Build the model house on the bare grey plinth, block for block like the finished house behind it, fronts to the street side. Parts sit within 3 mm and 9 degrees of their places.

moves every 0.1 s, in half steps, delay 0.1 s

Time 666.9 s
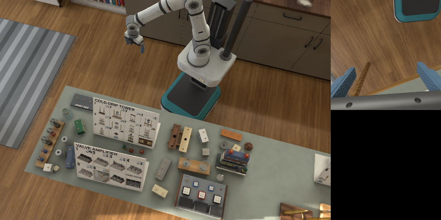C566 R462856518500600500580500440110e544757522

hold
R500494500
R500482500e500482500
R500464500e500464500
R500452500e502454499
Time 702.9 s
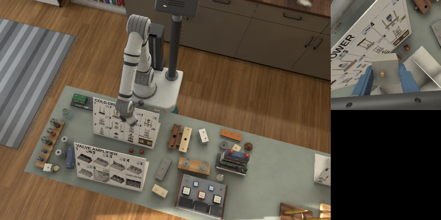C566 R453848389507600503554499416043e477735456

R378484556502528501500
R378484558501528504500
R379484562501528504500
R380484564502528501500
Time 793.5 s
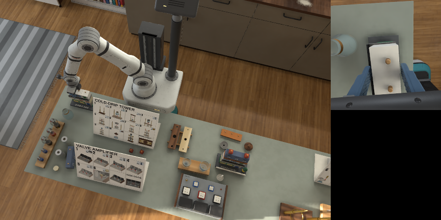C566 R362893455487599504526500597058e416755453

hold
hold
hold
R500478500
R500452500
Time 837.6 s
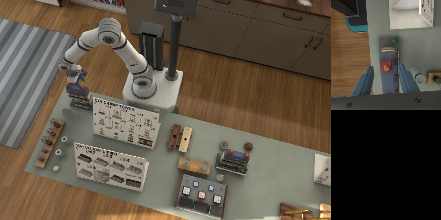C566 R386852450513599497475500403056e451738453

R566450482
R548472486
R523488494
R508496498
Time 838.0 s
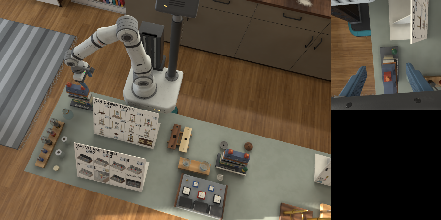C566 R396845448513599497475500403070e465735453

hold
hold
hold
hold
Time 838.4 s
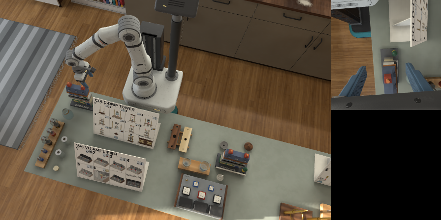C566 R396845448514599497475500403070e465735453

hold
hold
hold
hold
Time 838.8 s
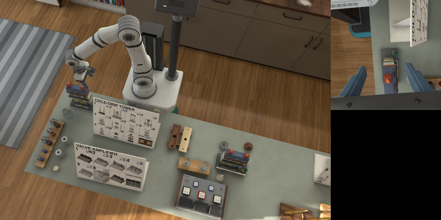C566 R396845448514599497475500403070e465735453

hold
hold
hold
hold
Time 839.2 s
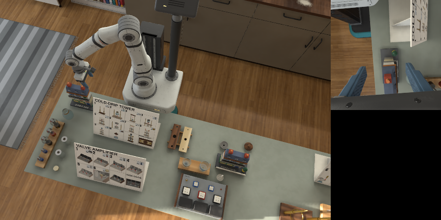C566 R396845448514599497475500403070e465735453

done
